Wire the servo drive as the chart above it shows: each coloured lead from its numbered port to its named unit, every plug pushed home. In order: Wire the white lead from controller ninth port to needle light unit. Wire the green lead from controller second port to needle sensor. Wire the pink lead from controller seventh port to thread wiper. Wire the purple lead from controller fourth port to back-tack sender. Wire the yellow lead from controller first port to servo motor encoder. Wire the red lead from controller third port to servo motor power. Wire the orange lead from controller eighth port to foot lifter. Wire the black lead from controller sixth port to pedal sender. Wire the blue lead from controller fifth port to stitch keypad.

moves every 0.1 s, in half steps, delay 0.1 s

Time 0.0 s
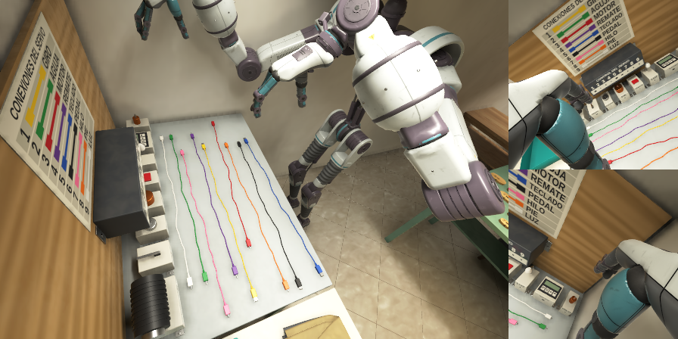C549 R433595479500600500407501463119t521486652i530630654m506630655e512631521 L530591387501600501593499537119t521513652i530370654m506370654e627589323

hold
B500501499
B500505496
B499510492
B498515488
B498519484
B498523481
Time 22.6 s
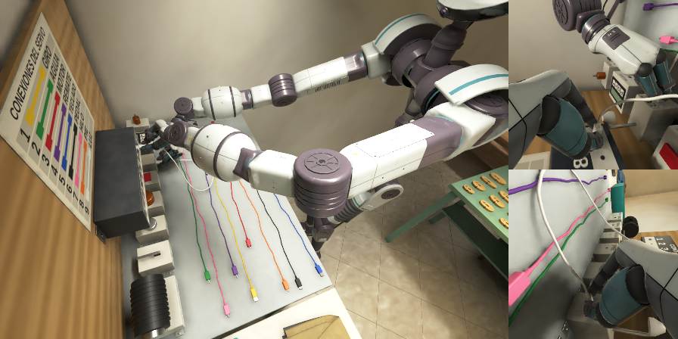C549 R426706425434566465543496410000t522544653i527573656m509556579e552638485 L420668411423562486521504402001t523457653i524427655m509444579e548595325

R497506497t500499500i500500499 L491508495t500501500i500499500
R503504500i500500499 L494506495
R504502498i501500500 L497506497t500501500
Rt501500500i500501500 Lt499502500i500500499
R507496504t501498500i500503500 L506498500t500505500i500499499
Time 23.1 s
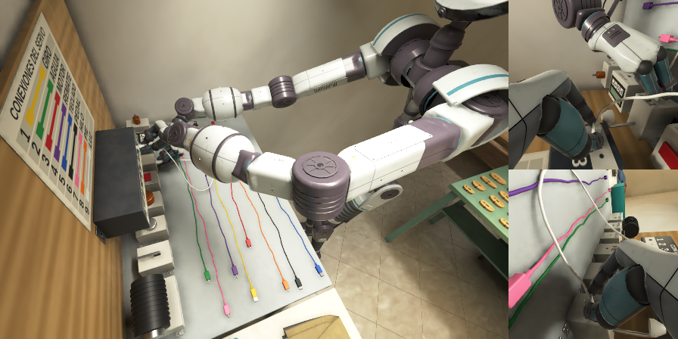C549 R427706425433566465543496410004t522541653i527575656m509556579e554641488 L419669410423562486521504402003t523458653i524424656m509444579e549595324

R516490509t501497500 L514492502t499506500i499498499
R532478518t501498499 L534478506
R545464521t500499500i499502500m500499505 L553468510i500497500m500500501
R551454527499506501500t499497500i497503500m500498509 L560464508500494500500i499496500m500502505
R550446525499512501500m500498509 L560472505500486500500t499500501i499497500m500501504
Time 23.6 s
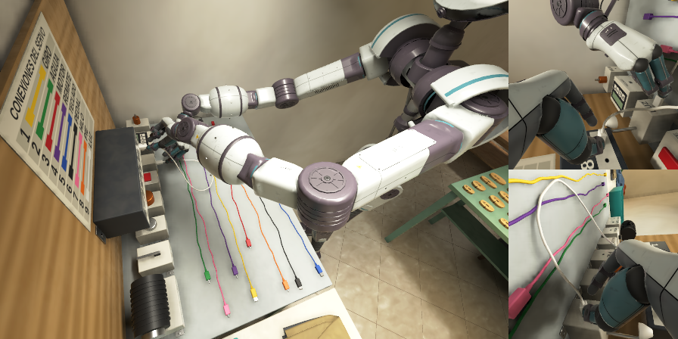C549 R434700429433566466542496409008t523538653i527579655m509555582e560649498 L427664412423562486521504402010t523464652i523421655m509444580e552597319

R543440527500520500500m500500508e552530583 L556486497500476500500i500499500m500501509
R534436525500528500500i498500499m500501505e546520578 L551492484500468500500m500499506
R528436525497532500500i499500499 L551496473500462500500i500501500m500500504
R526438528496534502500m500501502 L556496461500460500500m500500503e524538482
R522444533499534501500 L561500450500460500500m500500503e527530476
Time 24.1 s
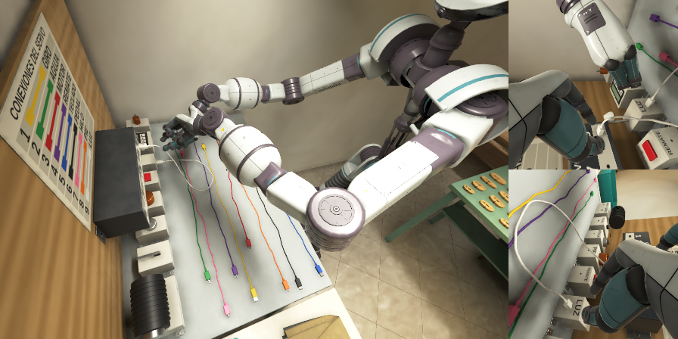C549 R443684436427566482520496402011t522536653i523580655m509554592e573656518 L442661407430563467545504411011t522464654i523419655m509445588e560609312

R520450534499534501500 L564502439499460501500e530524473
R515460537499534501500 L564506428499462501500m500500503e534522468
R509468538499532501500 L564510425500462500500e534518468
R507478538500532500500 L562512418500462500500e535516467
R504480538501532501500 L560512417500464500500e535512467
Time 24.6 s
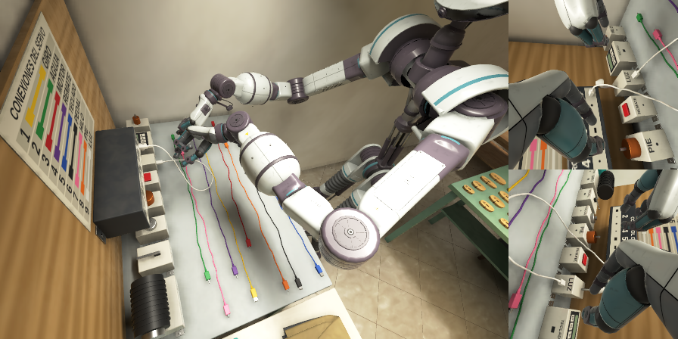C549 R447673447425566504490496401012t522536653i523581655m509555593e581660526 L460661389444563447572505431010t522464654i523419655m509446593e568615304

R501486538501532501500 L559516413499464499500e536510465
R497492537501530501500 L557520412499464499500e535510467
R495498536500530500500 L554520412499466499500e536508468
R492504536500530500500 L551524409499466499500e536506468
R489506533501530501500 L548524406499466499500e535504470
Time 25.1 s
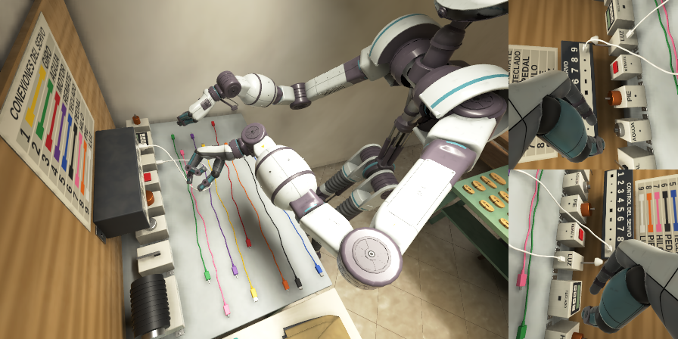C549 R447671457429566524464495407012t522536653i523581655m509555593e585665523 L475665366462563433589505455010t522464654i523419655m509446593e578618294

R488514532503530500500 L547530408500466497500e535506472
R485520529503532500500 L543534407500464497500e534508474
R479522530501532501500 L538536406499464499500e533506478
R476534527501532501500 L534544407499464499500e527510484
R473538524503534500500 L528546408499462499500e523512489
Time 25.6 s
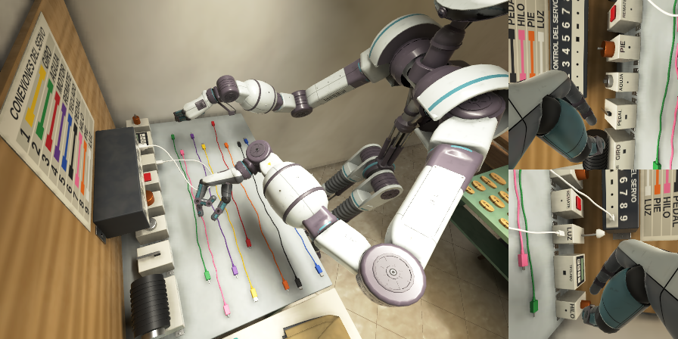C549 R443675467438565543440496420012t522536653i523581655m509555593e587670513 L488673342485564425599505484010t522464654i523419655m509446593e588619287

R470548519503534500500e487508443 L520554414500462500500e517516496
R464552513503534500500e475492462 L512558417500462500500e507520504
R459562510501536501500e463478475 L503566425500460497500e498526514
R455568503500536500500e453470474 L493570435500460497500e487532526
R453574496500534500500e449466461 L481574449500462500500e478536537
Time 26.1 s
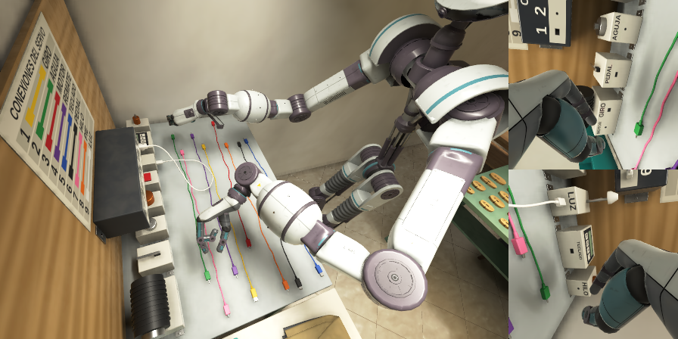C549 R435687472454565561418496443012t522536653i523581655m509555593e582670502 L493687320512564424598504519010t522464654i523419655m509446593e592624286

R456576493503530500500e454470440 L476578458500466500500
R465572491503522500500 L478572470500476500500
R478564491500514500500 L486562480500484500500
R493548496500506500500 L494546492
R499530499 L499528499
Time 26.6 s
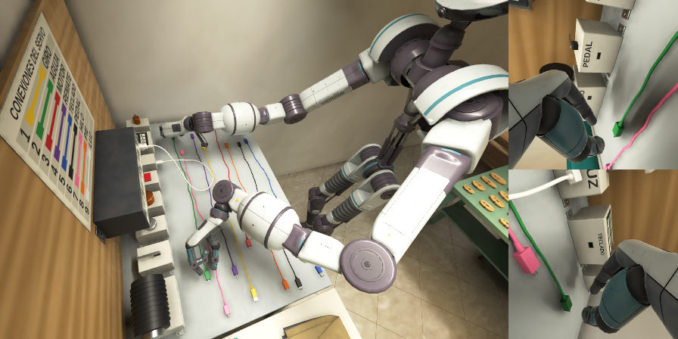C549 R427705471468565569408496461012t522536653i523581655m509555593e572663490 L490705311530564429591503542010t522464654i523419655m509446593e587632296

R500512500 L500512503
hold
R501504499
hold
hold
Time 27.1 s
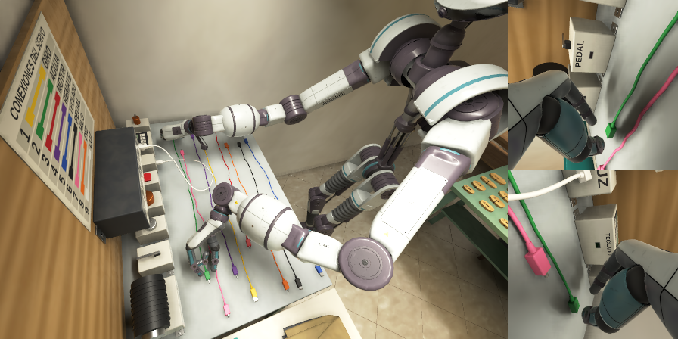C549 R427707471468564569408496461012t522536653i523581655m509555593e572663488 L490708312529564429591504541010t522464654i523419655m509446593e587634297

hold
hold
L500498500
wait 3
R502510504500506500500 L500510500
R505520507500510500500 L500520500
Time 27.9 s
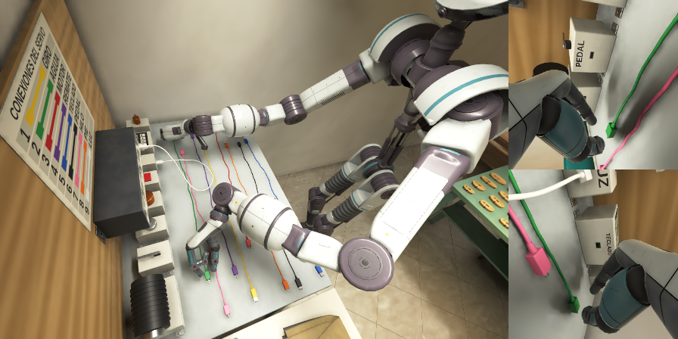C549 R427708471468564569408496461012t522536653i523581655m509555593e572663488 L490707312529564429591504541010t522464654i523419655m509446593e587634297

R505530507500508500500 L500530500
R503532503500504500500 L499532499
R501526501 L499526499
R500516500500502500500 L500516500
hold
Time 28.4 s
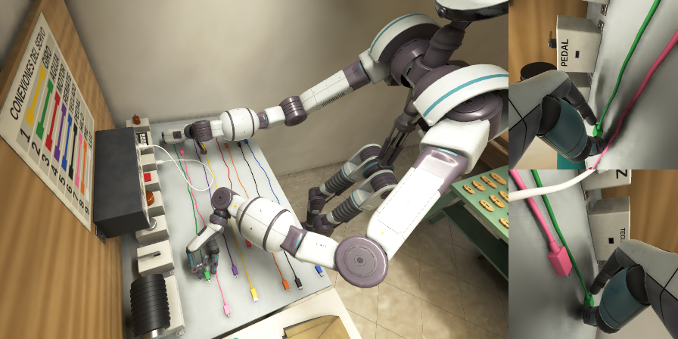C549 R428714472472565571406496466011t521536653i523581655m509555593e572663485 L490714311529564429591504541010t521464653i523419655m509446593e587637299

Lt500501500
hold
L500502500
Rt501500500 Lt501499500i500503500
Rt501504500i500496500 Lt501495500i501506500
hold
Lt501495500i501507500
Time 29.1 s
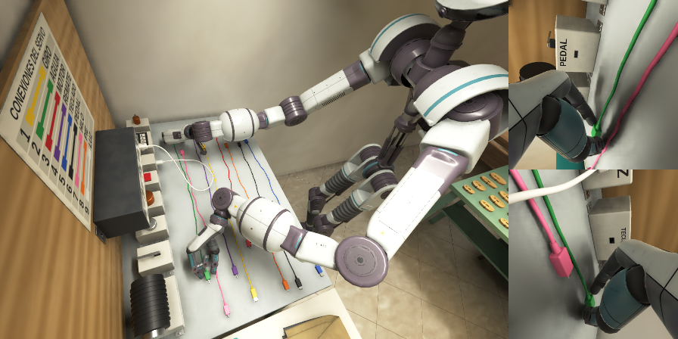C549 R428715472473565571406496467011t520536653i523580655m509555593e572663485 L490715312529564429591504541008t520463653i523421655m509446593e587637299

Rt501504500i500495500 Lt501495500i501507500
Ri501495500 Li501507499
Rt501503500i501495500 Lt501498499
Rt501503500i501493499 Lt501493498i501509497m500500497
Rt501499500 Lt501489496i502513495m500501496
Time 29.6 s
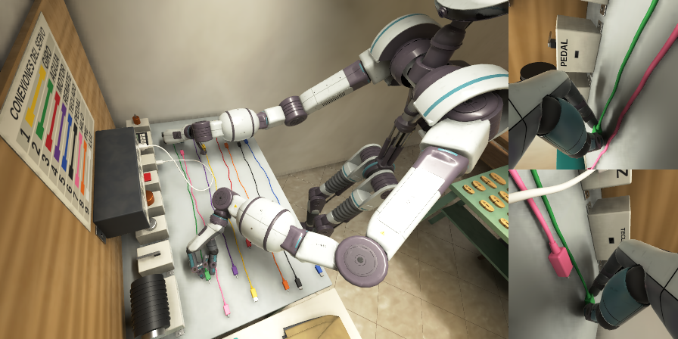C549 R428715472472565571406496467004t521541653i523577656m509555593e572663485 L490714312529564429591504541002t521458654i524426656m509446593e587637299

Rt501501500i501495499 Lt501488496i502513495
R501504501500500500500t501506498i501492497m500499498 Lt501488497i502514496m500500496
Rt502511497i502488496m500499496 Lt502488497m500500496
R500502500t502512496i502488496 Lm500500496
R499496499t502511497m500500496 L499494501m500500496
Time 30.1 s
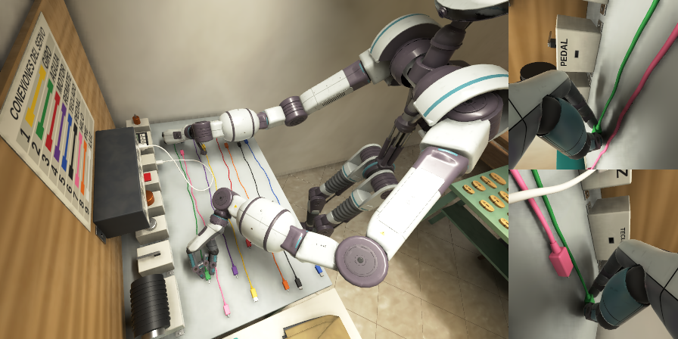C549 R428715472472564571406496467002t521542653i524574655m509554591e572663485 L490714311529564429591504541001t520457653i524426656m509446587e587637299

R501484496m500500496 L498484506e495488493
R505464491m500500496 L496464510t502490497i502512496m500500496
R512446489500498500500t501506499i501492498m500500496 L500450516500502500500t502494498i502508497m500500496
R530434487500492500500t501503499i501495499m500500496 L516440525500508500500t501495499i501507498m500499497
R550428486501486499500t501504499m500500496e537524552 L533438535500516500500
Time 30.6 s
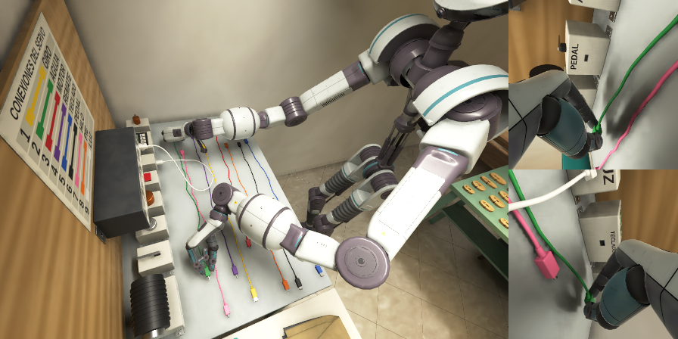C549 R429708471471564571406496466001t521542653i524574655m509554585e573664486 L489708314528564429591504540001t521458653i524427655m509446581e586635298

R569424486501480499500t501506498i501494498m500501497e538518587 L548436542500522500500t501493498m500499501
R576418487500476500500t501507498i501493498m500501498e538512598 L555434546499524499500t501491498i501508498m500499500
R580422480499474499500t501508498i501492498m500501498e540512584 L555438549500526497500t502490497i502510497
R578428470500472497500t501510497i501491497 L553444552500526497500t502489497i502511496m500499499
R574428459501472499500t501511497i501489497 L547448550500526497500t502488497i502512496m500500499
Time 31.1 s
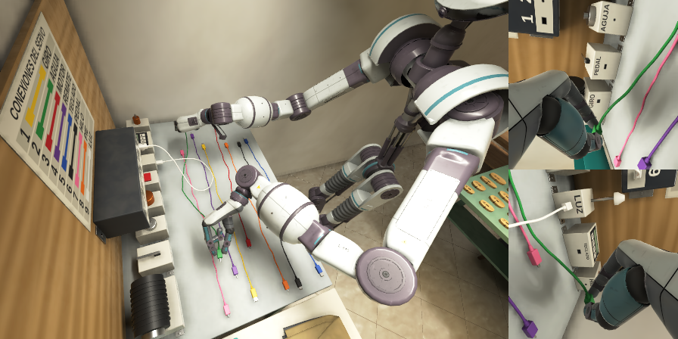C549 R445688466458564564414495449002t521542653i524574655m509555580e583669506 L500691325514564425598504521002t521458653i524427656m509445580e593627288

R573432447500472497500 L541454550499528499500i502513496e516474476
R570436439500472497500 L536458550500530500500t502487496m500500499e513476479
R567440434499472499500t502511497i502489496 L530460551500530500500e512478481
R564450425501472499500 L524470548500528497500
R557450417500472500500 L517474547500528497500
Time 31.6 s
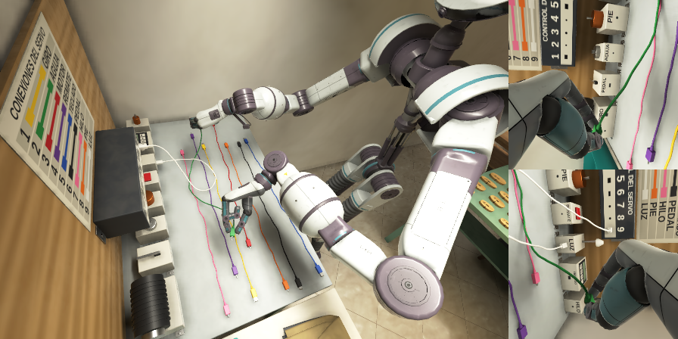C549 R463670452443564551430496428002t521542653i524573655m509555579e589670516 L509679338493564424600504495001t521457653i524427656m509444579e598621281

R551456409499470499500 L511480545501530499500
R548464406500470497500 L507484544500532500500
R542468401501470499500 L501490541500532500500
R535474397499468499500 L494496540501532499500
R528480394499468499500 L488502535501532499500
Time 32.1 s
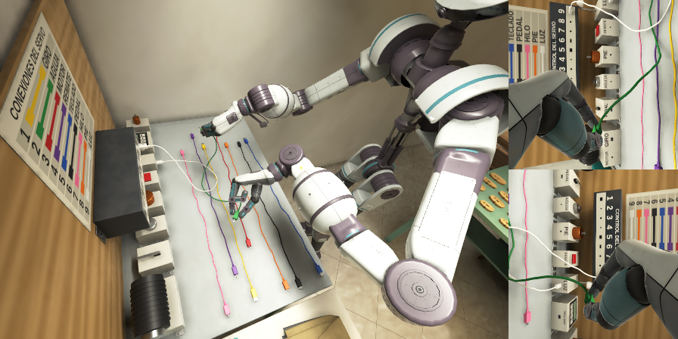C549 R476659428432564535451497413002t521542653i524573655m509555579e586669514 L511673350473564428595504468001t521457653i524427656m509444579e600618278

R522484394499468499500 L481506531501532501500e508482488
R513490392499466499500t502509498i501491498m500501499 L473512527501532501500
R506496391499466499500t502510497i501490497 L466518523500534500500
R495502391500466500500t502511497 L459526519501536499500
R488508393500466500500 L453532514503536500500
